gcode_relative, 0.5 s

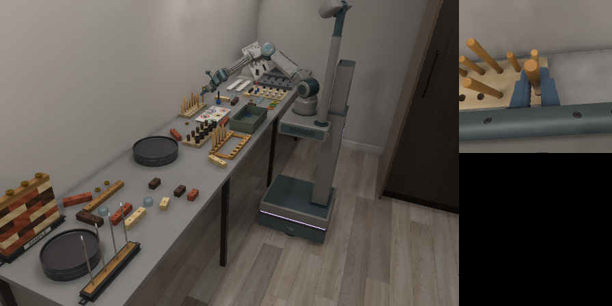R 810 11 106, 71 -1 -71, -1 -100 0, 11. Base. Camera -290 2146 980, 33 -80 -50, -92 -39 3

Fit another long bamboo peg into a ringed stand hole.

G91 G1 X-30.4 Y32.5 Z96.1 A0.0 B0.0 C0.0 S0.0
